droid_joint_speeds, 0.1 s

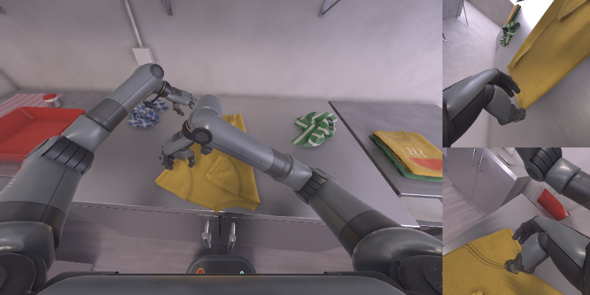R joints 49 18 -46 115 64 -84 -8, 416 138 72, -1 1 -100, -4 100 1, 50, tips 17 13 124, 26 79 125, 6 80 125, -16 80 121. L joints 60 45 -39 71 94 -69 -65, 716 161 66, 30 -3 -95, -6 100 -5, 37, tips 18 -23 123, 26 -75 124, 6 -78 124, -15 -78 121. Torso joints 602. Base. Head 0 49. Camera 129 0 484, 66 0 -75, 0 -100 0

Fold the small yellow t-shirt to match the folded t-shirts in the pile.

[0.06, -0.18, -0.19, -0.14, -0.16, 0.11, 0.09, 0.55, 0.001, -0.063, 0.008, 0.000, 0.050, 0.009, 0.000, 0.016, 0.010, 0.000, 0.000, 0.000, 0.16, -0.26, -0.06, -0.43, -0.04, 0.03, -0.16, 0.56, -0.006, 0.033, 0.005, -0.003, -0.010, 0.007, 0.000, 0.000, 0.000, 0.000, 0.000, 0.000, 0.000, 0.000, 0.000, 0.00, 0.00, 0.00]
